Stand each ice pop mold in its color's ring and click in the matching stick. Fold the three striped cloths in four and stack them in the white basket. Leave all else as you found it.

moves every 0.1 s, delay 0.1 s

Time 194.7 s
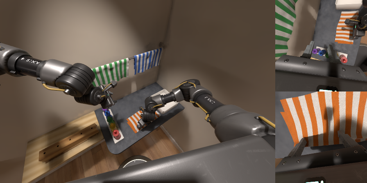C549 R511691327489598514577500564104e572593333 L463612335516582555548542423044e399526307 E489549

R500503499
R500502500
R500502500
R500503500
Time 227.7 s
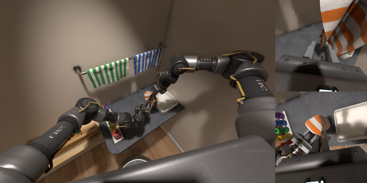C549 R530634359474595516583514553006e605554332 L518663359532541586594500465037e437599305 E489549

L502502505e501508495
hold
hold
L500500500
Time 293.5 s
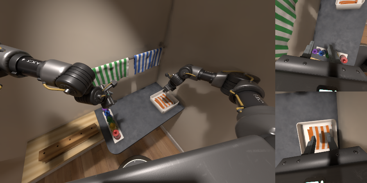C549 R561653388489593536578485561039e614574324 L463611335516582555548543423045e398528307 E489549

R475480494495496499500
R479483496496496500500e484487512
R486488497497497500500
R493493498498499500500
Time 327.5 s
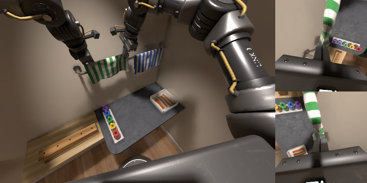C549 R479570385464590525452459578003e554514334 L438570360494590542548540422002e397498292 E489549

hold
hold
hold
hold
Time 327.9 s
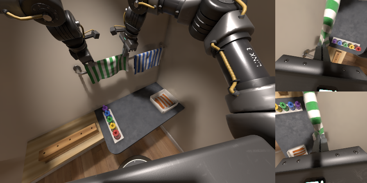C549 R479570385464590525452459578003e554514335 L438570360494590542548540422002e397498292 E489549

hold
hold
hold
hold
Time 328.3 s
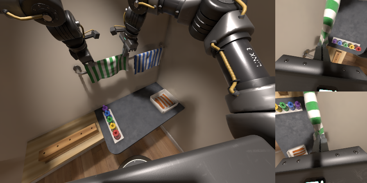C549 R479570385464590525452459578003e554514334 L438570360494590542548540422002e397498292 E489549

hold
hold
hold
hold
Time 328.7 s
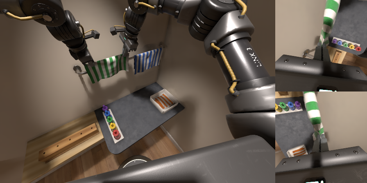C549 R479570385464590525452459578003e554514334 L438570360494590542548540422002e397498292 E489549

hold
hold
hold
R503497494501500501500 L503496494502500501500e503490494
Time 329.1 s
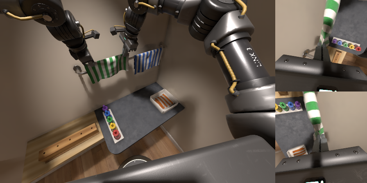C549 R479570385464590525452459578003e554514334 L438570360494590542548540422002e397498292 E489549

R507494488502500501500 L507493488e506482489
R512489481503500501500 L513489481503501502500e507480488
R517487476503500501500 L517487476503501502500e508484490
R519489475502500502500e532489494 L519489475503500502500e509486492
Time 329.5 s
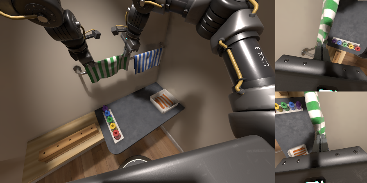C549 R482567380463589528452456576003e560513334 L442568355493589545547543423002e399493289 E489549

R520495476502500502500e533489493 L519494477502500501500e512488494
R522501479 L522500479502500501500
R523506481 L523506481
R523511484500500500500 L524510484
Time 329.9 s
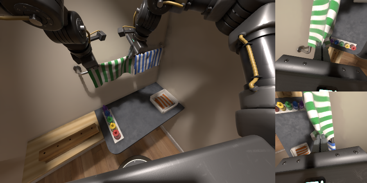C549 R490566371461587530454453575003e573510332 L450566346491587549546547425002e403488286 E489549

R523515488 L523514488
R521521493498500499500 L520520493498500499500
R518524498497500498500 L518524498497500498500
R515528502496500497500 L516528502496500498500
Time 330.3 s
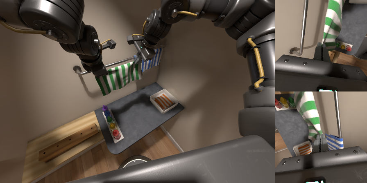C549 R498572367462588529454454576003e583513332 L458572342491588547547546424002e410489290 E489549

R514530505496500497500 L514530505496500497500
R513531506495500497500 L513531506496501497500
R513531506496500498500e505515504 L512531506497501497500e508519516
R511530507497500498500 L511531507497500498500
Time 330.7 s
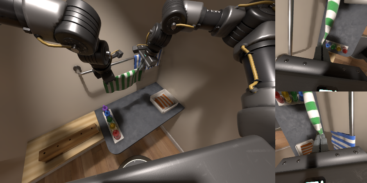C549 R504584368465591524452461578003e586520334 L464584343495590542548539422002e414496297 E489549

R510530507498500498500 L510530507
R509531509498500499500 L508531508498500499500
R507531510498500499500 L507531510498500498500
R506532511498500499500 L506531511498500498500e503529516
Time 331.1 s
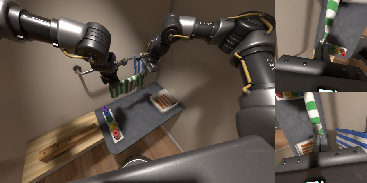C549 R508596372467592521451464580003e587526336 L468596347496592539549536420002e418504304 E489549

R506531511498500499500 L506531511498500499500
R506531510498500499500 L506531510498500499500
R506531510498500498500 L506531510
R506531510 L506531510499500498500
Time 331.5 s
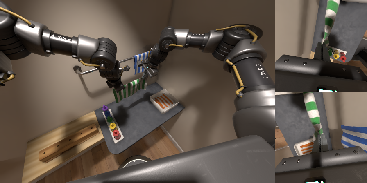C549 R511609376469593518450468581003e587534337 L470609351498593536550533420002e420515309 E489549

R505531510498500499500 L506531510498500498500
R505531510498500499500e496515503 L505531510498500498500
R505531510498500499500 L505531510498500499500
R504531510499500499500 L503531509498500499500
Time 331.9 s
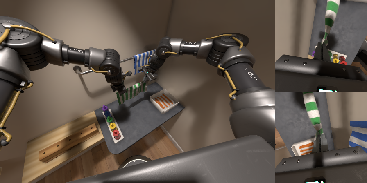C549 R513622380470594515450471581003e585541339 L473621355500594534550530419002e422526313 E489549

R503531508499500499500 L502531508e505523506
R501531507499500499500 L502532507499500498500e504522505
R500532507499500499500 L500532507
R499533507499500499500 L499532507499500499500
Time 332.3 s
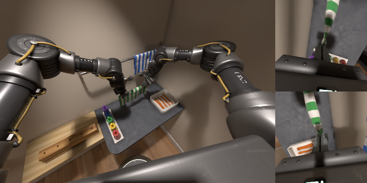C549 R513634384471595513449473582003e582548341 L473635359501595532551527418002e424536316 E489549

R498531506499500499500 L498531506499500499500
R499526505499500499500 L499526505499500499500
R500518503 L499518503
R500509502 L500509501
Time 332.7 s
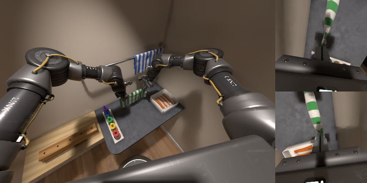C549 R513646386473595512449475582003e577556341 L473646361502595530551525418002e425545317 E489549

R500503500500501500500
hold
hold
L499500500499500500500
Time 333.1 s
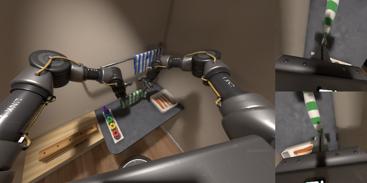C549 R513648386473595512449475583003e576558342 L473647361502595531551525418002e425548317 E489549

hold
hold
hold
hold
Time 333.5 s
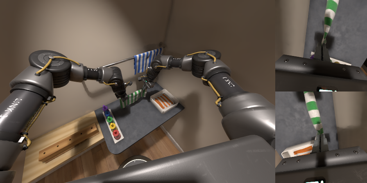C549 R513648386473595512450475583003e576558341 L473648361502595530551525418002e426548317 E489549

hold
hold
hold
hold
hold
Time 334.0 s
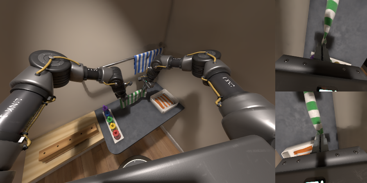C549 R513648386473595512450475583003e576558341 L473647361502595530551525418002e426548317 E489549

hold
hold
R502504497 L502504498
R503509495 L503509495
R505515492 L505515492
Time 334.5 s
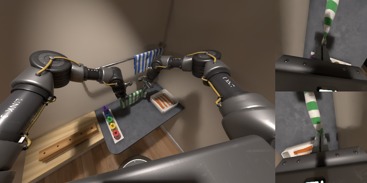C549 R514649386473596512449475583003e576558341 L473648361502595530551525418002e426548317 E489549

R507517491500499500500 L507518490
R508519489 L508519489
R508518488 L508518488e506510501
R509517487e511508497 L508517487
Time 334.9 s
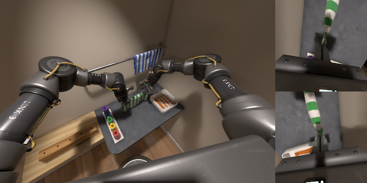C549 R516655382473596511449475582003e579562341 L476655357502595530551525418002e428553318 E489549

R509516485501500501500e514506496 L508515485501500500500
R509513485502500501500 L510513484502500501500
R510514483502500501500 L510514483502500501500
R510513483502500502500 L511514484502500501500
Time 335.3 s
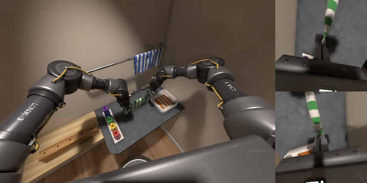C549 R520662376472595513449474582003e584565339 L480662351501595532551527418002e431557318 E489549

R511514484 L510514484502500501500
R510514485501500501500 L510514484e509519498
R510515484502500501500 L509514484501500501500e506523497
R509515484 L509515484501500501500
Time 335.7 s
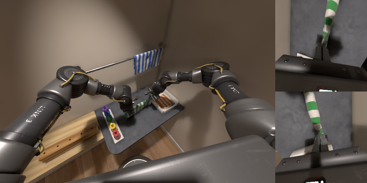C549 R524667370470594515449471581003e591569336 L483667345500594534550529419002e435562317 E489549

R510515484502500501500 L509515484502500501500
R510514485 L510515484502500501500e509520496
R511515484501500501500 L510515484502500501500e506524495
R509516485501500501500 L510516485e507525494
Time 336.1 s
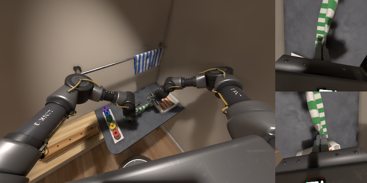C549 R528673364469594517450469581003e597573333 L487673339499593536550532419002e438570316 E489549

R509517485502500501500 L508516486501500501500e507525493
R508516485 L508516486501500501500e506526492
R509516486501500501500 L508517486502500501500e507526491
R508517487501500501500 L509517486e507524491
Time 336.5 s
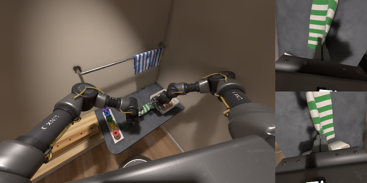C549 R531680358468593519450467580003e602577330 L491679333497593537550534420002e440580313 E489549

R508518486501500501500 L509517486502500501500e506525490
R508517486501500501500 L509517486
R509516486 L508516486
R507512489501500500500 L507512489
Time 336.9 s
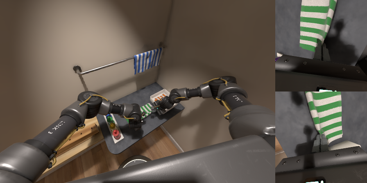C549 R534686352467592520451465580003e605582327 L494686327496592539549536421002e443590309 E489549

R505509491 L505509491e502513493
hold
R501502498 L500502498
hold
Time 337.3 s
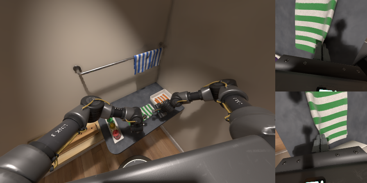C549 R536690349467592521451464579003e606585325 L496690325496592539549536421002e445595307 E489549

hold
R500499500500500500516 L500500500500500500516
hold
hold
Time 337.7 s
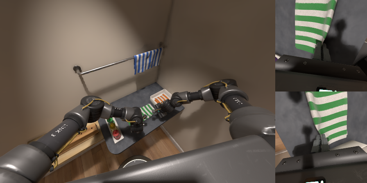C549 R536690349467592521451465579012e607585325 L496690325496592539549536421011e445595307 E489549

R500500500
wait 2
R501491497500500501500 L502494498
R503480495500500501505 L503487496500500500503
R502468496 L503479495
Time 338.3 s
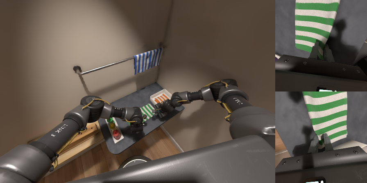C549 R537689349467592521451464579019e607584324 L496689324496592539549536421018e445595307 E489549

R499463498500501500510e509475504 L502474496500500500506
R494468501499505501500 L501472498
R492478503496510503505 L498471500e505477509
R490487504495514504500 L495472503501500500500e502469512
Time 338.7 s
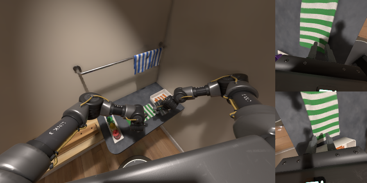C549 R536676349466592522453464581029e611576325 L497679323497592539549536421024e445591309 E489549

R489489505495515504505 L493472505501501499504e501464512
R488491504495515504500 L491474505501501499500e495465512
R488491504495515504504 L489474505501501499500e494466510
R488491503495515504500 L488473506502501498500e490469508
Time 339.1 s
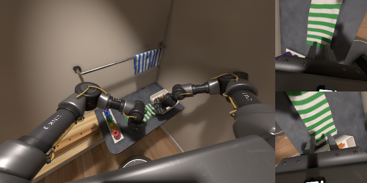C549 R532671350466591522472468590039e609575326 L494668324498591540549536421028e444578314 E489549

R488491504495515504505 L488473506502501498505e489469507
R489491504495515504500 L488474506502501498500e488469506
R489492504495515504504 L488474506e488470505
R489494503496515504500 L488474505501501498500e485472503
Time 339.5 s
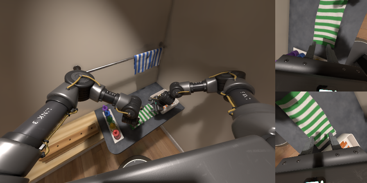C549 R528667352465591523494473596048e607575328 L490658327501590543549537421033e440565317 E489549

R488498501496515504503 L487474505502501498503e484474502
R488501500497516504500 L486474505502501498500e485470500
R488503500497516504500 L486475505502501498500e487466500
R488505499498515504500 L485475505502501498500e483470499
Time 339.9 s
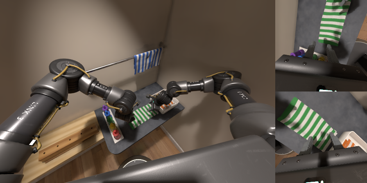C549 R523666353465590525516479596055e604576329 L485647329504589545549538421036e434553318 E489549

R489506499498515504505 L485475504502501498503e480475498
R489505499498516504500 L485475504502502498500
R488504500497516504503 L484475504503502498500
R488506499497516504500 L484475504503501498500
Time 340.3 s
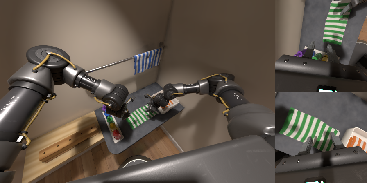C549 R519668352466589530537483591060e600580330 L479638331507588548548539421039e427543317 E489549

R488505499498515504503 L485475504503501498500
R489505499498515504500 L486476504502501498500
R490505499497516504500 L485475504502501498504
R489506499497516504500 L485475504502501498500
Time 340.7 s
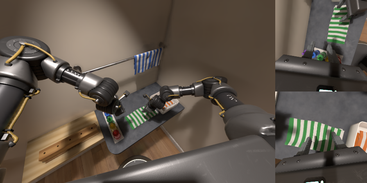C549 R514671352468589534557489582066e596585330 L473628332511585551548540422039e417536315 E489549

R488506499498516504505e485509502 L484475504502502498505
R488505499498515503500 L484475504503502498500
R489505499498515503500 L485476504503501498500
R491504499498512503500 L488480503e481485489
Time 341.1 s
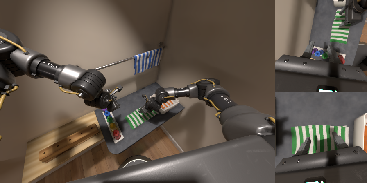C549 R510673352471588537574496567071e590589331 L467617334514583553548541422044e406529311 E489549

R495503499498509503500 L492486502501501499500e487489491
R497501500
R500501500500502500505 L499498500
R500500500
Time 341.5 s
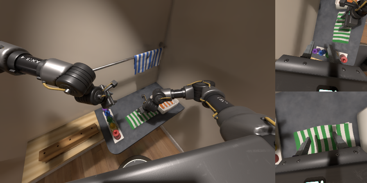C549 R507674352473588539582500557071e587591331 L463611335516582555547542423044e399525307 E489549

hold
R500500500500499500497
R500500500
hold
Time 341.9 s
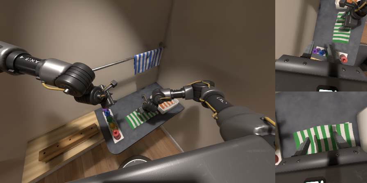C549 R507674352474588539582499557076e586591331 L463611335516582555547542423044e399525307 E489549

hold
R500505499
R501511498
R501518496
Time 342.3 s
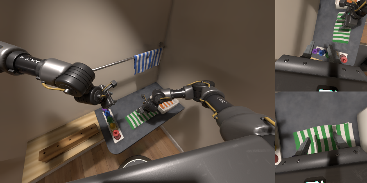C549 R507675352473588539582499557073e586592330 L463611335516582555547542423044e399525307 E489549

R502522496
R501525496500501501500
R501524497e498511494
R500520498e497508496
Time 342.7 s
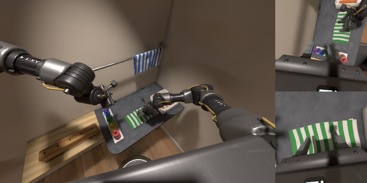C549 R507683350474588539582500557073e586597328 L463611335516582555547542423044e399525307 E489549

R500513500
R500507499 L500500500
hold
hold
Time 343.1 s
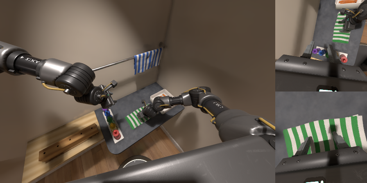C549 R508689350473588539583500556073e586599326 L463612335516582555547542423044e399525307 E489549

R500500500
hold
hold
R500502500
R500503500
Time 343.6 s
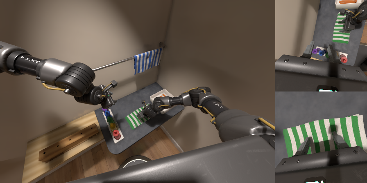C549 R508689350473588539583500556073e586600326 L463611335516582555547542423044e399525307 E489549

R500503500
R500503500
R500503500
R500503500
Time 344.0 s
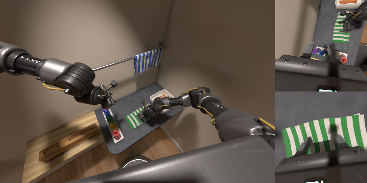C549 R508691350473588539583500557073e585600326 L463611335516582555547542423044e399525307 E489549

R500503500
R500503500
R500504500
R500503500
